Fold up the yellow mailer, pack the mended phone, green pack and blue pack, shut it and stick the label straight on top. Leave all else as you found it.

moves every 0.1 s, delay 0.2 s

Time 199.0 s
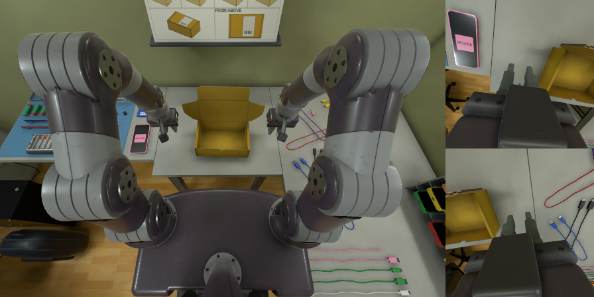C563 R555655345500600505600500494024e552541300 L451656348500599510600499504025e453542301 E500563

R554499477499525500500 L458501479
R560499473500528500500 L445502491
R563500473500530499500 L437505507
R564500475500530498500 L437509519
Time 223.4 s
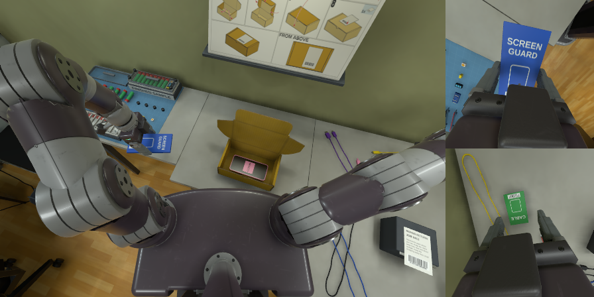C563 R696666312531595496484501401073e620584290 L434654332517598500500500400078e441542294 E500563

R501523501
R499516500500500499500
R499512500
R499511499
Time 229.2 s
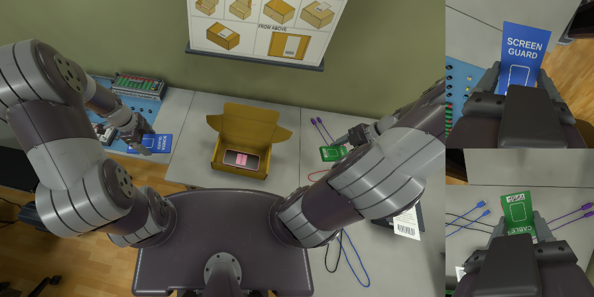C563 R604652320466594500500500600055e587547290 L434654331517599500500500400078e441542293 E500563

B476506442
B481504454
B488502470
B495501487
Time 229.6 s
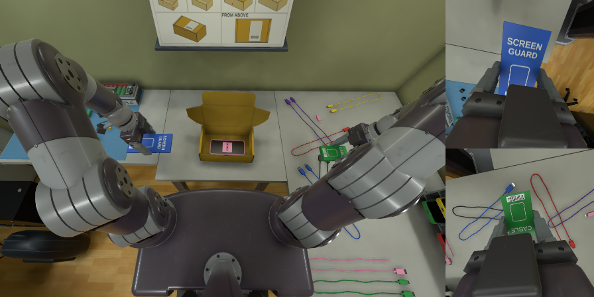C563 R604652320466594501500499600055e587547294 L434654332517599500500500400078e440542294 E500563

hold
hold
hold
hold
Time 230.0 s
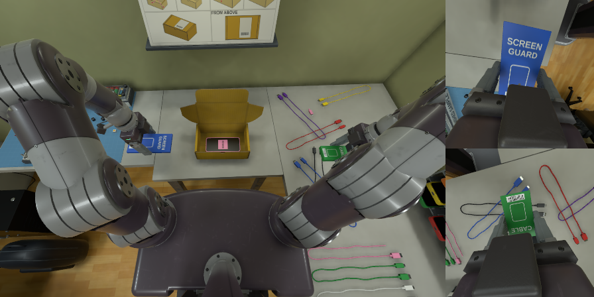C563 R604652320466594500500500600055e588547290 L434654332517598500500500400078e441542293 E500563

hold
R490500504500500497500
R478501511500500494500
R463501519500500491500
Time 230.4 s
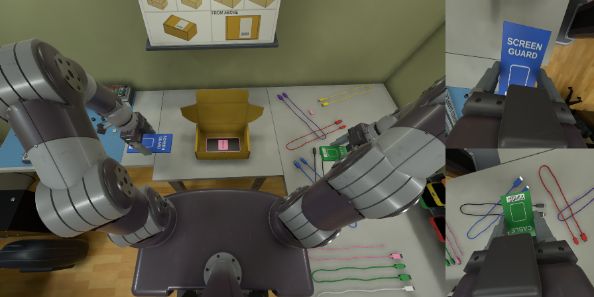C563 R604652320466594500500500600055e587547291 L434654332517598500500500400078e441542294 E500563

R453502525500500489500
R447502528500500487500
R444502527501500487500
R441502524501500488500
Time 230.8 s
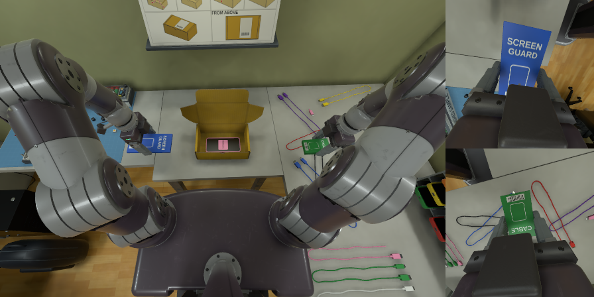C563 R588654329481598499500501600055e576543294 L434654332517599500500500400078e441542293 E500563

R439502519501500492500
R434502511501500501500
R431502504501500511500
R429501499500500516500
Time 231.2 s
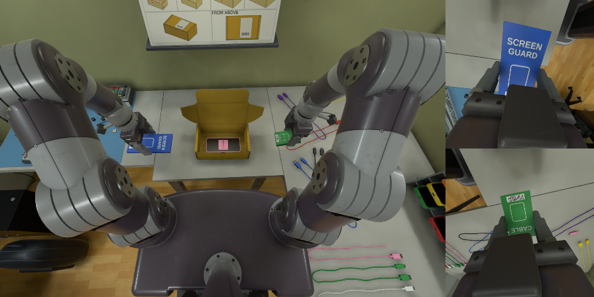C563 R559655339496600500500500600055e556541299 L435654332517599500500500400078e441542293 E500563

R429501496500500517500
R430501497500499517500
R432501499501499516500
R437501505500500511500
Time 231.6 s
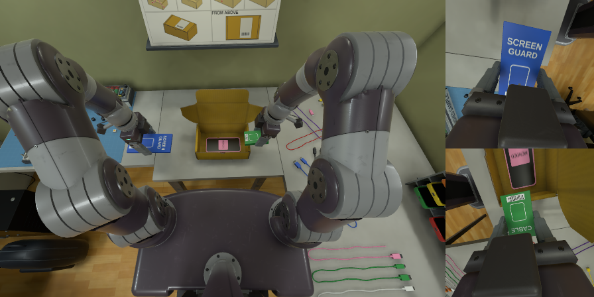C563 R529656339475597500500500600055e547543300 L435654332517598500500500400078e441542293 E500563

R445501511
R458502512
R472501510501500502500
R487500506
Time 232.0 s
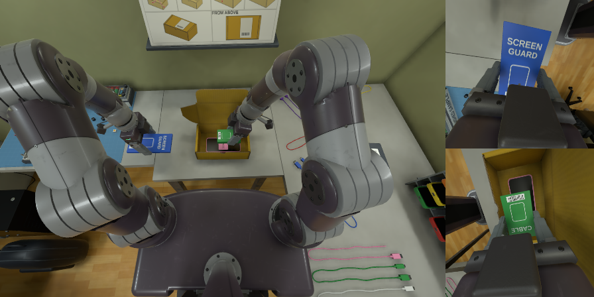C563 R508658341467594500500500600055e539546302 L435654332517598500500500400078e441542293 E500563

R496499502
hold
hold
R501499499
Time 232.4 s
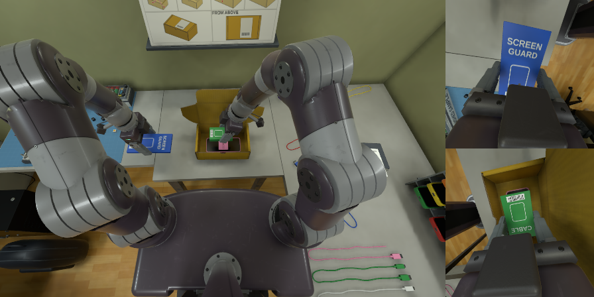C563 R502658344466594500500500600055e536547304 L435654332517598500500500400078e441542293 E500563

hold
R502499499
hold
R502499499
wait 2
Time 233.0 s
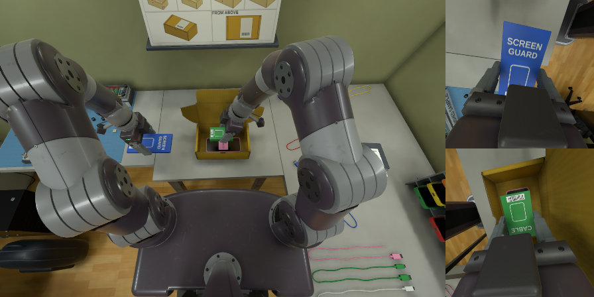C563 R503658344466594500500500600055e536547304 L435654332517598500500500400078e441542293 E500563

hold
R501509499
R501521499
R501531500
R502536500
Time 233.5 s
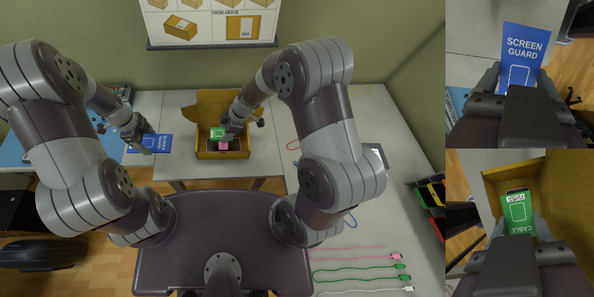C563 R503661344466594500500500600055e535550307 L435654332517598500500500400078e441542293 E500563

R502530499
R501521499
R501512499
R501507499
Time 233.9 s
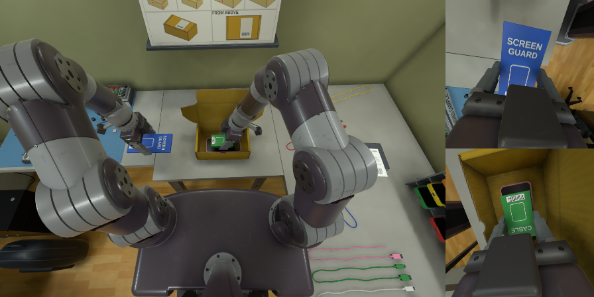C563 R504674344466594500500500600055e534560312 L435654332517598500500500400078e441542293 E500563

R501503499
hold
hold
hold
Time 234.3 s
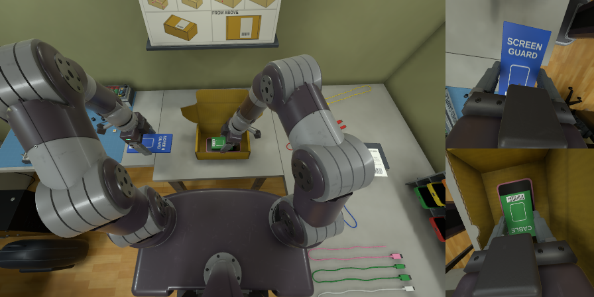C563 R504678343466594500500500600055e534561313 L435654332517598500500500400078e441542293 E500563

R500499500500500500510
R500499500500500500509
hold
hold
R501493498
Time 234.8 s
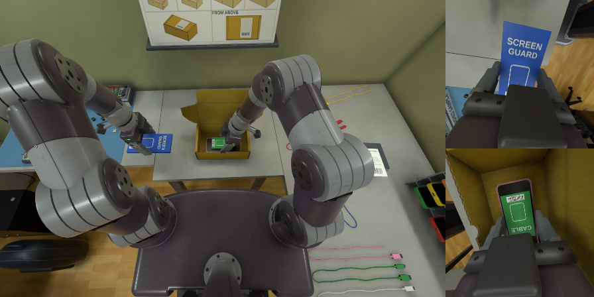C563 R504678344466594500500500600065e534561313 L435654332517598500500500400078e441542293 E500563

R501483498
R500469498 L507499499
R500456497 L520500501
R509457493499500495500 L537500503
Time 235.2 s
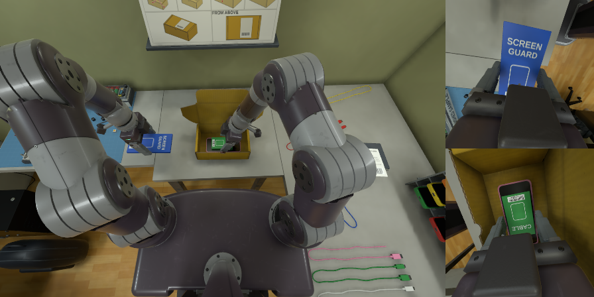C563 R504673343466594500500500600064e534556310 L435654332517598500500500400078e442542293 E500563

R525467488499500485500 L554501504
R543478489500500478500 L565501505
R558482494501500476500 L570502505
R564481504502501481500 L571502505
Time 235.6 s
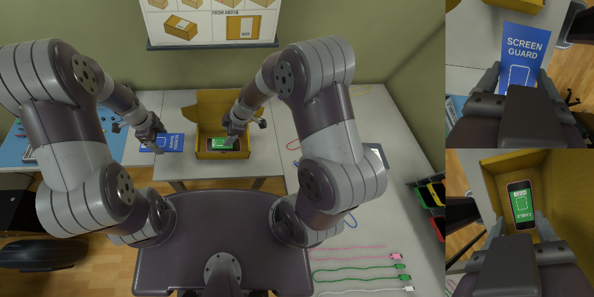C563 R508658341475597500500500600064e536545303 L449655333517599500500500400078e448541294 E500563

R563476516503501490500 L571501507
R561473524504500496500 L569502510
R560472528504500498500 L564503514501500498500
R548471533503500498500 L553503515
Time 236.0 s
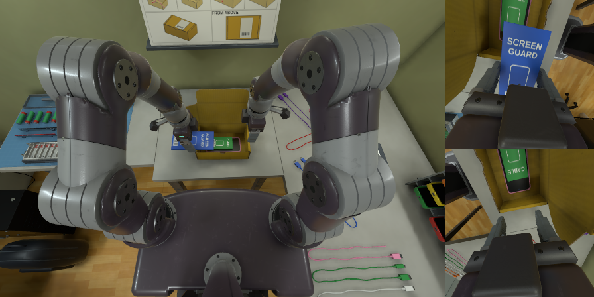C563 R535648345499600504500496600064e545538296 L482656337516599500500500400078e465543298 E500563

R527469540 L538502512
R507473539 L523500508
R494481530500500499500 L509499504
R491488518 L502499501
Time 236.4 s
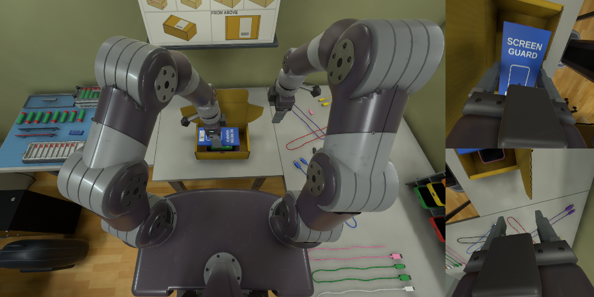C563 R551636360500600507500493600064e550538300 L501658342516599500500500400078e473547302 E500563

L500499499
R498498501
hold
hold
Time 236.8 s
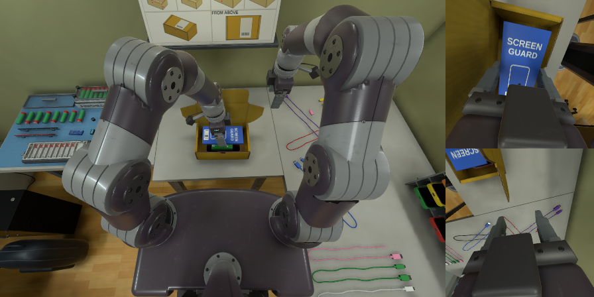C563 R549632366500600507500493600064e549539302 L503658343517599500500500400078e474547302 E500563

hold
hold
R499499499
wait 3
L500507499
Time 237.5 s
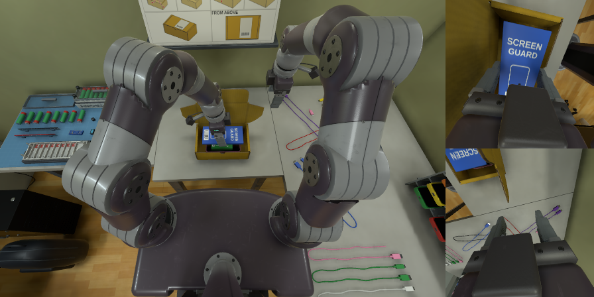C563 R549632367500600507500493600064e549539302 L503658343517598500500500400078e474547302 E500563

L500516499
L500524499
L500527499
L500521499
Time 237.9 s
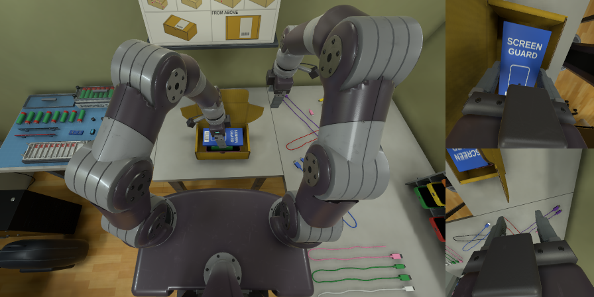C563 R549632367500600507500493600064e549539302 L503663343517598500500500400078e475549304 E500563

L500513499
L500508499
L500506499
hold
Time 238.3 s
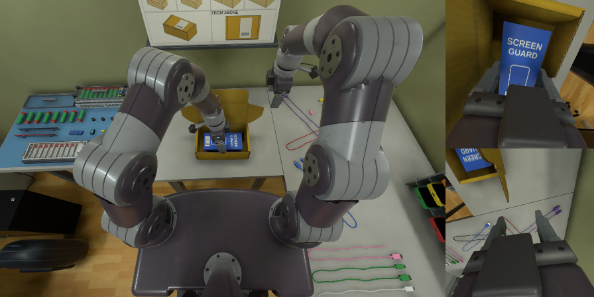C563 R549632367500600507500493600064e549539302 L503671343517598500500500400078e477556309 E500563

hold
hold
R499499499500500500530 L499499499500500500510
hold
hold
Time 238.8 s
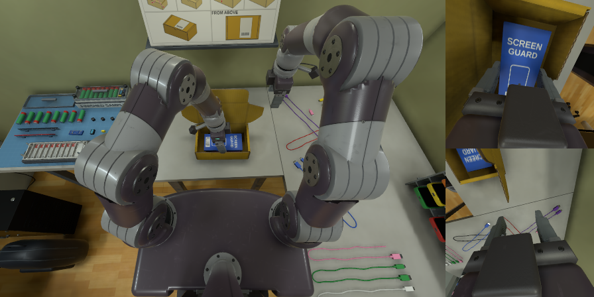C563 R549632367500600507500493600064e549539302 L503672343517598500500500400078e477556309 E500563

hold
L500497499
L500488499
L498477499
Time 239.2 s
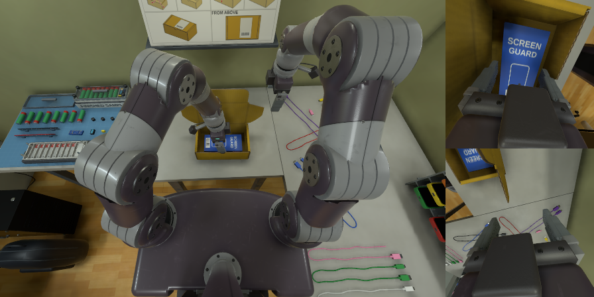C563 R549632367500600507500493600094e549539302 L503672343517598500500500400088e477556309 E500563

L492465496500500502500
R498499499 L482459491500500504500
R490499499 L462469486500500510500
R480499499 L443482485499497514500
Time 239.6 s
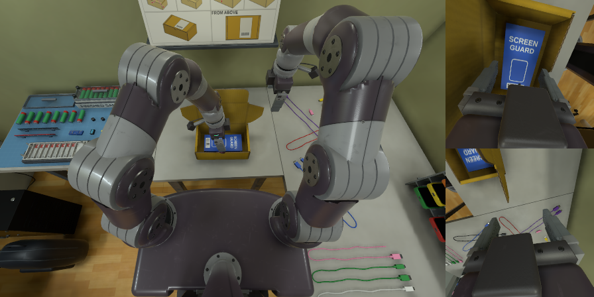C563 R549632367500600507500493600094e549539302 L502663342516599500500500400088e475550305 E500563

R469500499 L436489490497485509500
R461500500501500500500 L437489498497472500500
R457500500 L436488503497464495500
R456499500 L437487507497462494500
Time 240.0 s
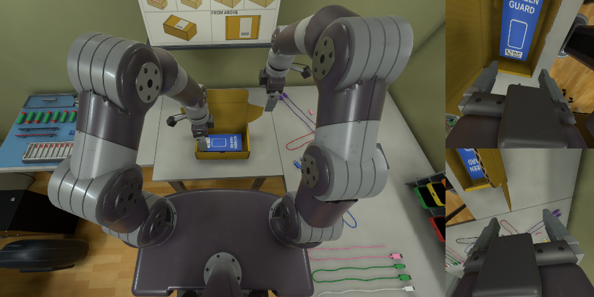C563 R541632367500600507500493600094e546539303 L481654338504600500509500400088e466541297 E500563

R457499499 L446487517496464494500
R460499499501500501500 L459488529496467495500
R468500500 L474488541496471496500
R478500500 L486489548496475496500
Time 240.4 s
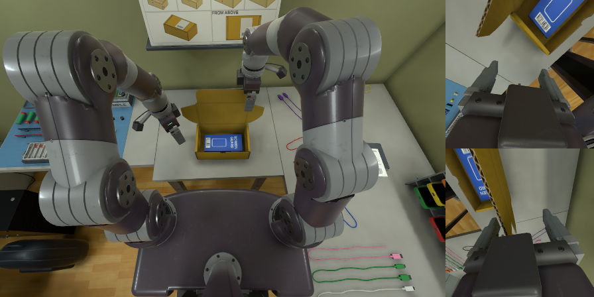C563 R521632367501600508500492600094e537541304 L455648344515599499562490422088e451540298 E500563

R489499500 L493491542497481497500
R497499499 L496493530499487498500
L499496515500493499500
hold
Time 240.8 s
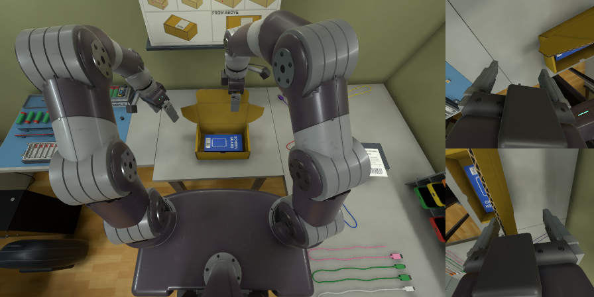C563 R512632367500600509500491600094e534542304 L449644359520598499582483445088e447544306 E500563

hold
hold
hold
hold
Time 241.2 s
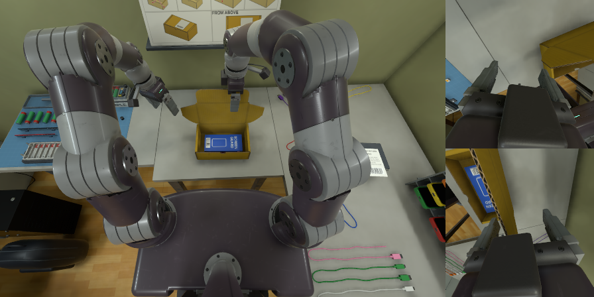C563 R512632367500600509500491600094e534542304 L449643364521598500585482450088e447546309 E500563

R501499499
R502499499 L501498499
hold
L501499499
hold
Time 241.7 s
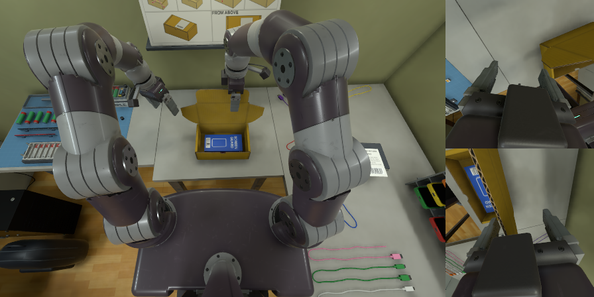C563 R513632367500600509500491600094e534542304 L449643364521598500585482450088e447546308 E500563

hold
R500504500499500500474 L501499499500500500461
R500509500497500500500
R501510496496500500500
R501509490496500500500
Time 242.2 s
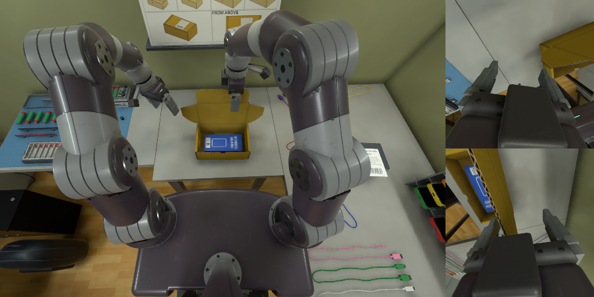C563 R513633367500600508500492600086e534543305 L449643364521598500585482450088e447546308 E500563

R501506484497500500500
R500504480497500500500
R501507478
R501512479
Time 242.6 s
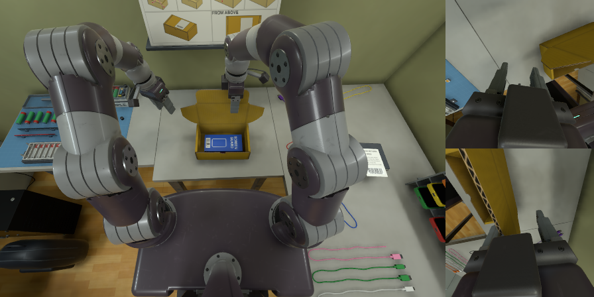C563 R513637363500600502500498600068e534543305 L449643364521598500585482450049e447546308 E500563

R501519480501500500500
R501524483504500500500
R501530487505500500500
R501530493504500500500
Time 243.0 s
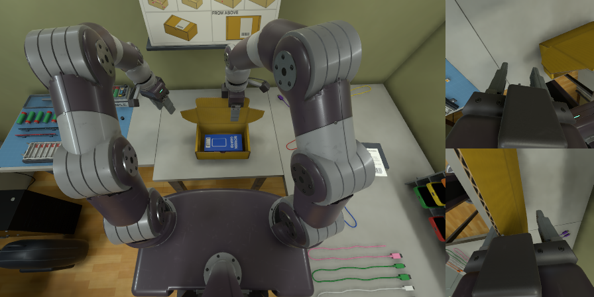C563 R513640356500600504500496600068e534541302 L449643364521598500585482450049e447546310 E500563

R501526496502500500500
R502518497
R506504498
R512491499499500500500
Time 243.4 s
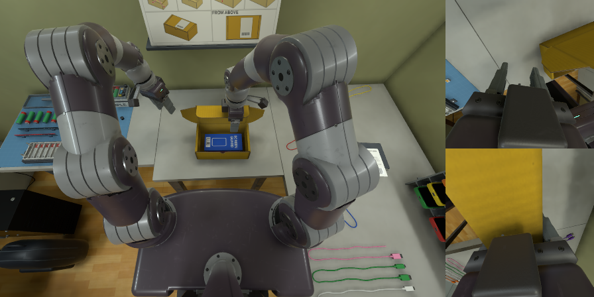C563 R513651352500600509500491600068e532543302 L449643364521598500585482450049e447546309 E500563

R523483502
R535480505498500500500
R543479508
R548480509499502500500
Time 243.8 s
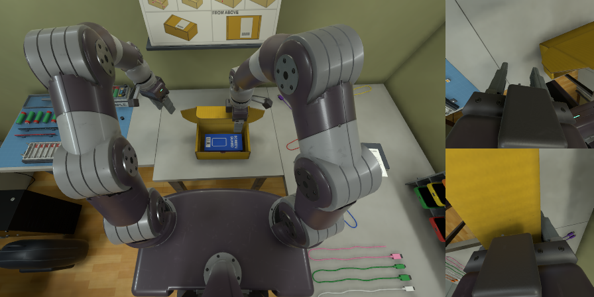C563 R520647353500600507500493600068e538541300 L449643364521598500585482450049e447546309 E500563

R549486508497515502500
R548493507496528505500
R546498507495534506500
R543500507495536506500
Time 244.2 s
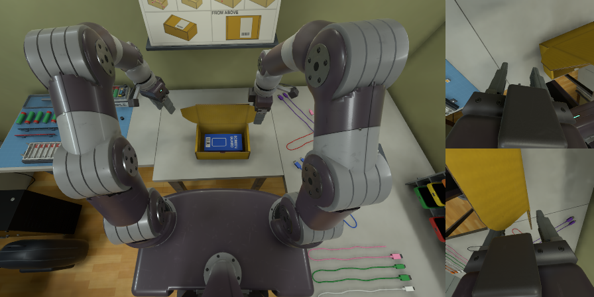C563 R539640356497600504515497599068e548539300 L449643364521598500585482450049e447546309 E500563

R532503509495536507500
R519505512495536507500
R508507514495535507500
R502507513495531507500
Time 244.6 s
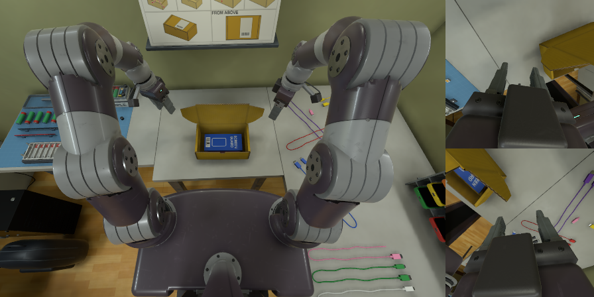C563 R554640359489599500557507582068e555541304 L449643364521598500585482450049e446546308 E500563

R500504508498519505500
hold
hold
hold
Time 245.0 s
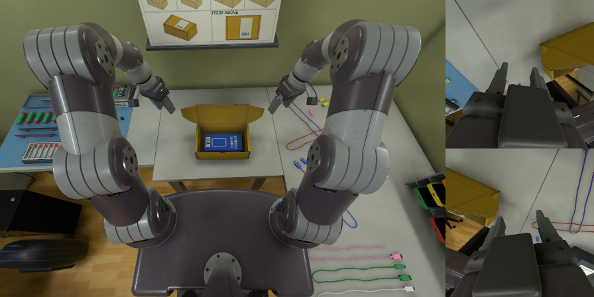C563 R556643365479598500585518550068e559545309 L449643364521598500585482450049e446546308 E500563

hold
hold
hold
R499500499
hold
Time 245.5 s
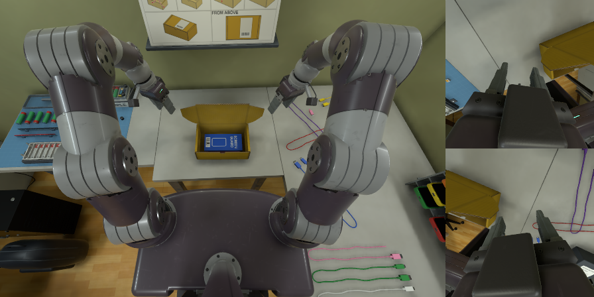C563 R556643365479598501585518550068e559545309 L449643364521598500585482450049e446546308 E500563

hold
hold
R491499498500501500482 L509499499
R483499496 L518499499500501500500
R484499492 L520500496
